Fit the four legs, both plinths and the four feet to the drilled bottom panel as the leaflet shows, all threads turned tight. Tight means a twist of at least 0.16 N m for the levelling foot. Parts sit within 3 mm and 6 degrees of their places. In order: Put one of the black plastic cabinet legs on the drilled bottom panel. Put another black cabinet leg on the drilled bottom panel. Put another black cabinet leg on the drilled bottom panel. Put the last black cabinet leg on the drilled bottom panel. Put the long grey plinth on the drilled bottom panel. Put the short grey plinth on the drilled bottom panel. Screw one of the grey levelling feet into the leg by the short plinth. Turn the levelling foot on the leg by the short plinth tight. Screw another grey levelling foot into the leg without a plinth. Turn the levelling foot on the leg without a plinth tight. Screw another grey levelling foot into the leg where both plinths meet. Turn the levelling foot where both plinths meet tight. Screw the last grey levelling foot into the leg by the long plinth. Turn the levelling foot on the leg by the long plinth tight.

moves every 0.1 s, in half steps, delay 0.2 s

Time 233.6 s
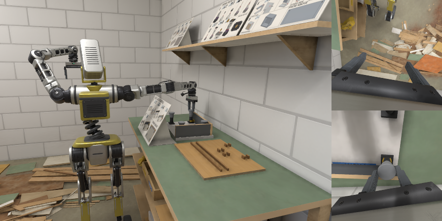C513 R555605698499600501453499588049e507548645 L323536675500600500404500471110e289497613

hold
R500506500498548499500
R500506500498598499500
R500506500498614499500
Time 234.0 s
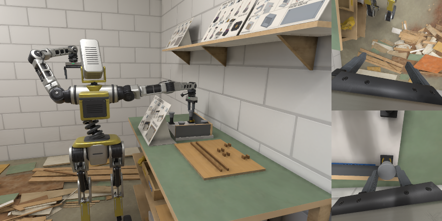C513 R555605698499600501458499591049e507547645 L323536674500600500404500471110e289497613

R501506498498614499500
R503506499498616499500
R503506499498616499500
R501506498498616499500
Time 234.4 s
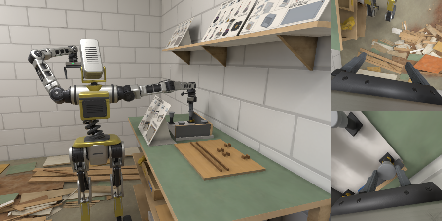C513 R555605699500600501550499587049e507546645 L323536674500600500404500471110e289497613

R501506498498616499500e499504497
R503506499498614499500
R503506499498614499500
R501506498498616499500
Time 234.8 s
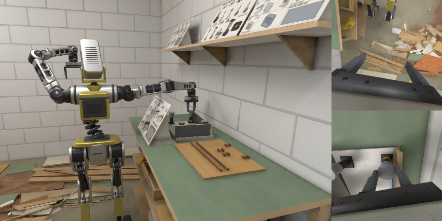C513 R556605699501600500596499528049e507546645 L323536675500600500404500471110e289497613

R501506498499616497500
R502506496498616499500
R504506497500616500500
R502506496498616499500
